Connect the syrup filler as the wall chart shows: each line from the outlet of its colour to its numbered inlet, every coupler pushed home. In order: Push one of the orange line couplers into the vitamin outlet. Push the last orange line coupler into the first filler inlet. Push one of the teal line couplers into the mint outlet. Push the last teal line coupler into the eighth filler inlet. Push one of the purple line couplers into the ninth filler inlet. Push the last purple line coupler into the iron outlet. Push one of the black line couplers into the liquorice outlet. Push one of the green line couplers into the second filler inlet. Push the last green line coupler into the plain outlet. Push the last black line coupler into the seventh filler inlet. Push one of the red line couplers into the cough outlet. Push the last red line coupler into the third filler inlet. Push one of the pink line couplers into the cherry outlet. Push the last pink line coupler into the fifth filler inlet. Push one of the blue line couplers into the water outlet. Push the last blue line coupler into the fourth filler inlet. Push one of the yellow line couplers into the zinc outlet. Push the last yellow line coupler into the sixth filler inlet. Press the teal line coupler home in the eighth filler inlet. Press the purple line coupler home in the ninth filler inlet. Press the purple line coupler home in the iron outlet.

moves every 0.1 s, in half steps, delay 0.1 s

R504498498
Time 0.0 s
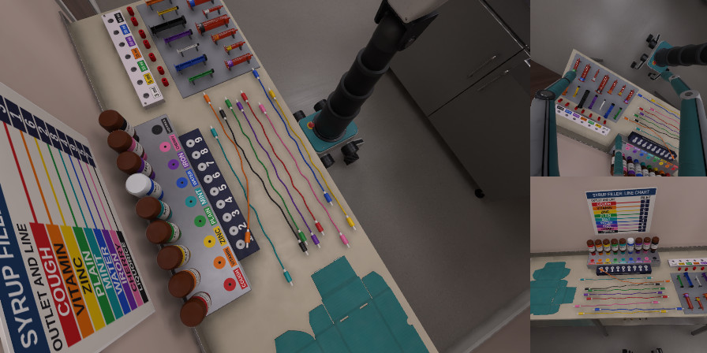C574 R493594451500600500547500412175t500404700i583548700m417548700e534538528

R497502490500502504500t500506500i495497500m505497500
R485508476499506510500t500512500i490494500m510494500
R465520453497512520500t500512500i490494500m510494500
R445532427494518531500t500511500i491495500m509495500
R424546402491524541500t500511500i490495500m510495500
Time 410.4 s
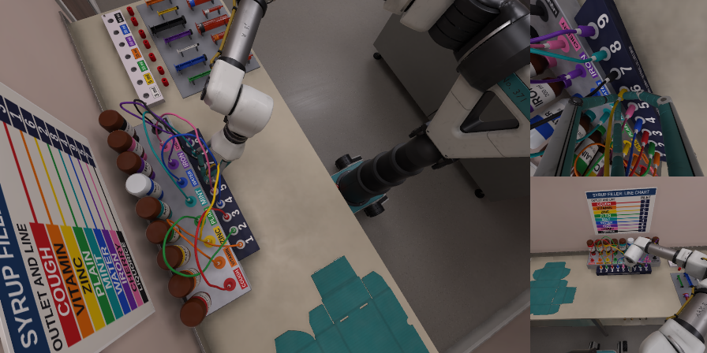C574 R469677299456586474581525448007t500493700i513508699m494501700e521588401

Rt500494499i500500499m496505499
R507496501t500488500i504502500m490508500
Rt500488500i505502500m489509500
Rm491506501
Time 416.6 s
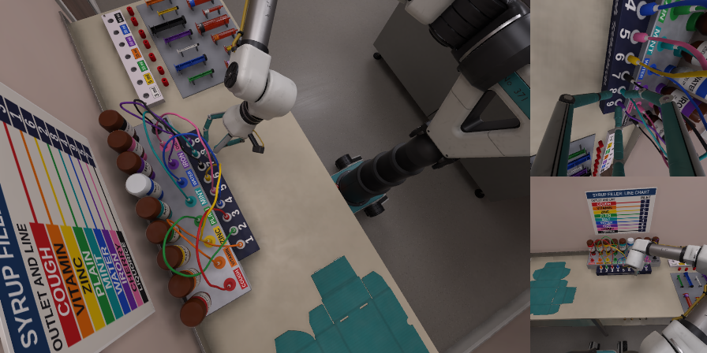C574 R470671320444583493418444490028t500480700i518510700m482510700e524575405

R446524493
R459518495
R475510495501500502500
hold
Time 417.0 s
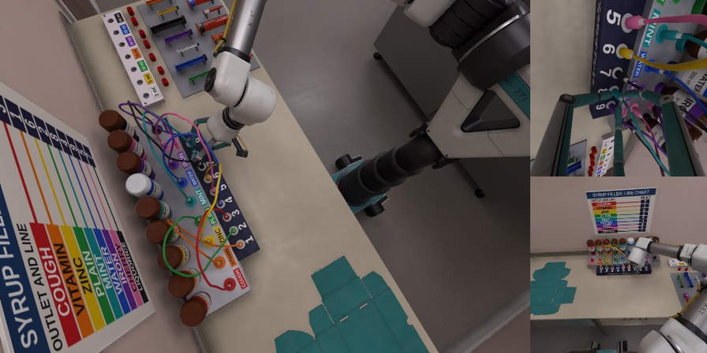C574 R460676319444583493418444490028t500480700i518510700m482510700e522577401

R496500497
hold
hold
Ri499501500
hold
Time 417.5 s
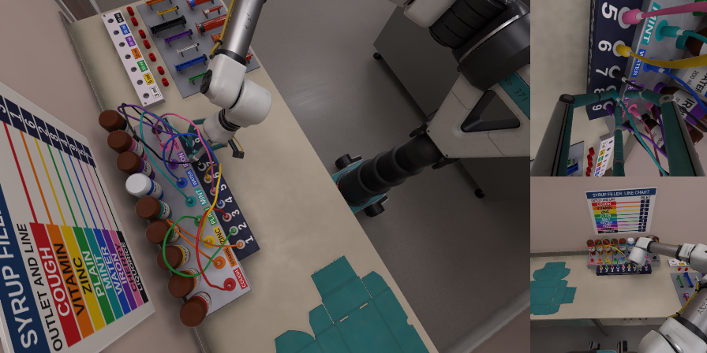C574 R458676318444582493418443490028t500480700i518510700m482510700e522577400

hold
R500500500
R499502498t500504500i497499500m503499500
Rt500506500i495498500m505498500
Rt500506500
Rt500501499i495497500m504497500
Rt500500499i495497500m504497500
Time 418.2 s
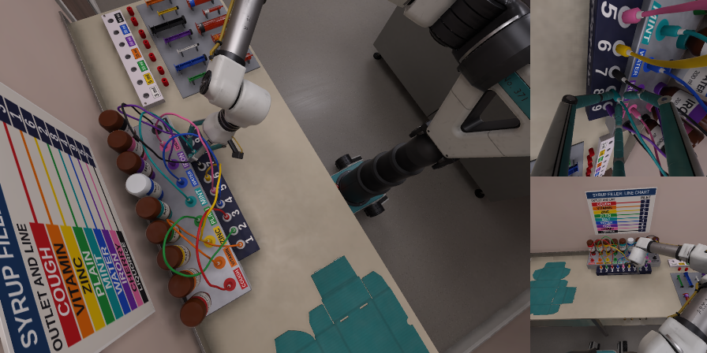C574 R458676318444582493418443490019t500484700i514509700m487508700e522578400

Ri495497500m504497500
Ri495497500m505498500
Ri495497500m505498500
Ri499499499m501500500
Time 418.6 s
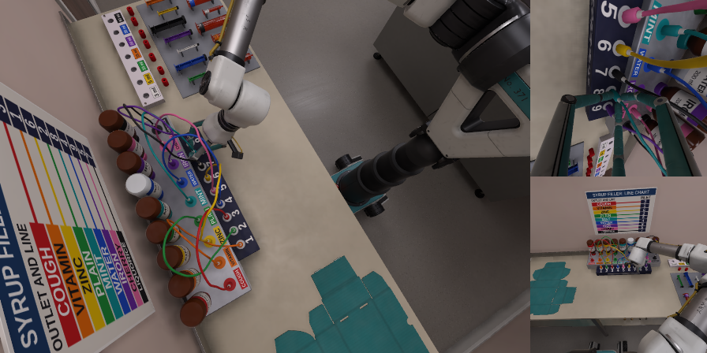C574 R458677318444582493418443490012t500483699i509505700m491505700e522578400

Rt500509497i488493495m511494495
Rt500511497i487492494m513493494
R504500500t500508498i490494496m509495496
R504504500
R504512500
R506518499
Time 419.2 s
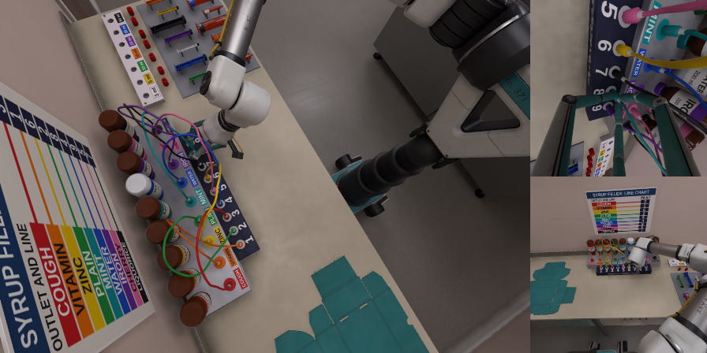C574 R458677318444582493418443490009t500485699i507506700m493505699e522578400

R507522501
R508524502
R508522502t500506498i489491495m511492496
R508520502t500506498i488489494m513490495
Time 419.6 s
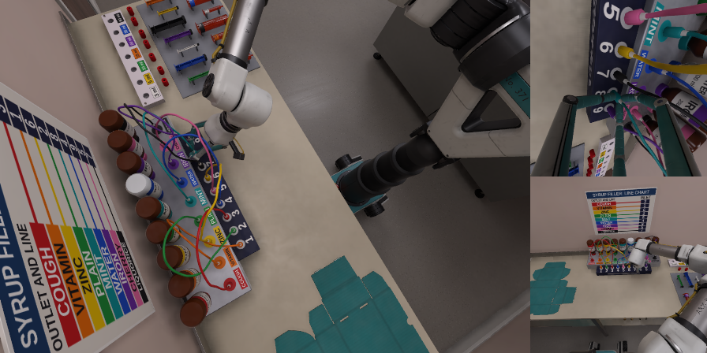C574 R459678318443582493419443490010t500488698i507508700m492508699e521578400

R510518501t500507498i486488494m514489494
Rt500507498i485486494m515487494
R507514501t500508498i483485493m517486493
R504512500t500508497i482484492m518485492
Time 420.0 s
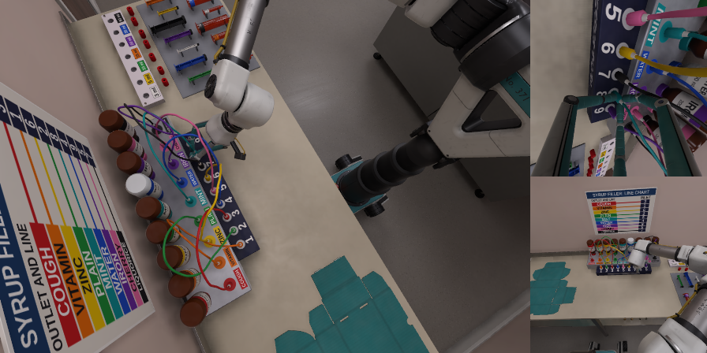C574 R459678318443582493419442491010t500490697i507510700m492509699e521579400

R502506499t500509497i481483491m520485492
R503500501t500510496i480483490m521484490
R503498501t500512495i478482489m522483489
R503498501t500513495i477482488m523483489
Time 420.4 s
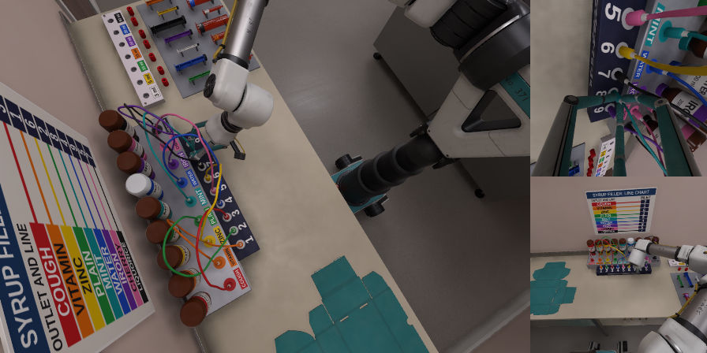C574 R459678318443582493419443490008t500490697i507508699m492507699e521578400

Rt500509497i482486492m518487492
Rt500503499i489490495m510491496
Rt500502500i491491496m508493497
hold
hold
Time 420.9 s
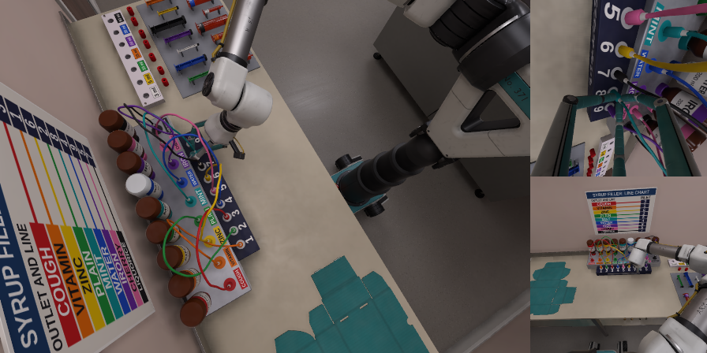C574 R459677318443582493418443490009t500488698i507507700m492506699e522578400

R504500500
R504496500t500503499i491492496
R502492499t500501500i496495498m504496498
R499490498t500496500i504500499m496501499
R499490498t500493501i509503500m491504500
Rt500493501i510504500m490505501
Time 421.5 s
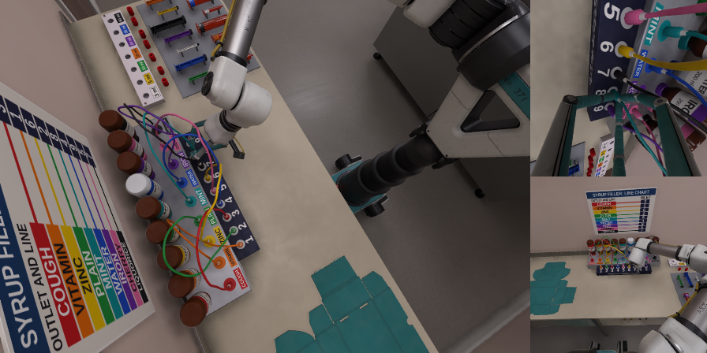C574 R459677318444582493418443490010t500486699i508506699m492505699e522578400

hold
hold
hold
hold
R516490500e505492509
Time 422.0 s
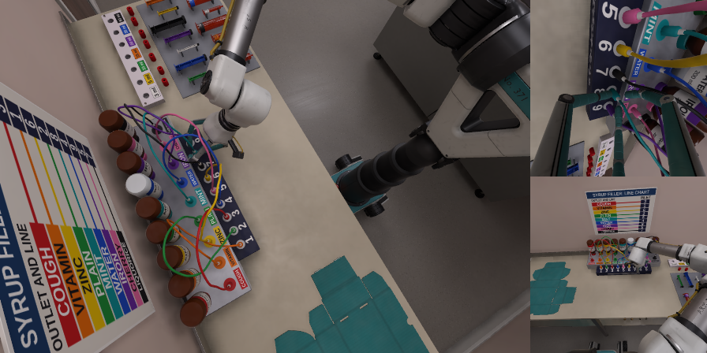C574 R458676318444582493418443490028t500479700i518510699m482510700e522578400

R531482504
R556468506500498500500
R571460514500496500500
R568456538502482499500
